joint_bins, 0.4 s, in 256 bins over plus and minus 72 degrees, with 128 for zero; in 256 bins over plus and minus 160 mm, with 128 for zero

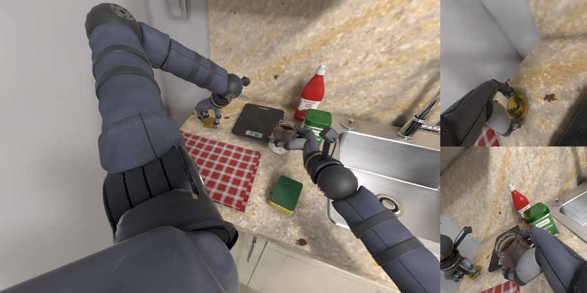R joints 66 -16 -86 69 -149 20 -67, 429 408 99, -35 88 -33, 93 37 0, 55, tips 15 13 124, 20 82 125, 4 84 125, -13 86 121, -28 83 110. L joints 8 111 -41 105 70 -76 130, 301 656 15, 0 1 -100, 40 -92 -1, 49, tips 14 -21 124, 24 -87 126, 6 -85 125, -10 -43 56, -22 -42 51. Torso joints 686. Camera 84 76 491, 29 65 -70, 91 -41 0

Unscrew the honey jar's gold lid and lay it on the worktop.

128 128 128 128 128 128 128 106 128 128 128 128 128 128 128 128 128 128 128 128 128 128 128 128 128 128 128 128 128 128 88 123 168 147 130 108 132 129 107 134 128 128 128 128 128 128 128
